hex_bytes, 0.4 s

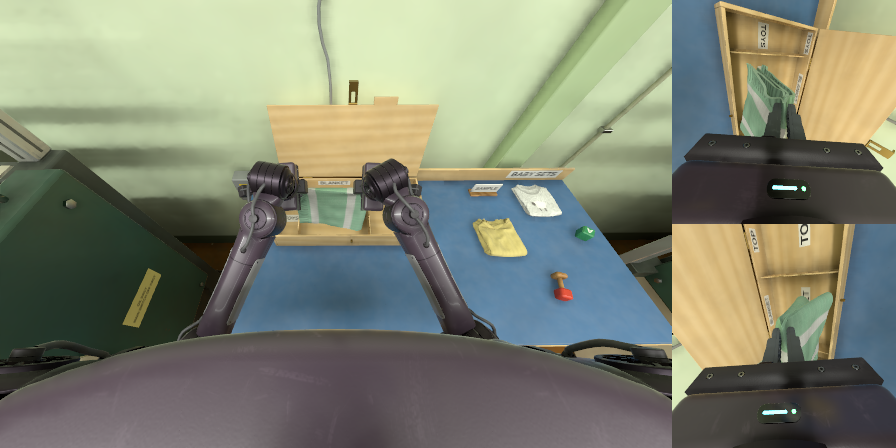R 82 489 421, -7 82 57, -4 57 -82, 8. L -109 489 420, 7 82 57, -6 -57 82, 8. Base. Head 0 57. Camera 786, 0 84 54, 100 0 0

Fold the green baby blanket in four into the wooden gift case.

8106D88CE800800800F437E39248D5800800800F5E800800800800800
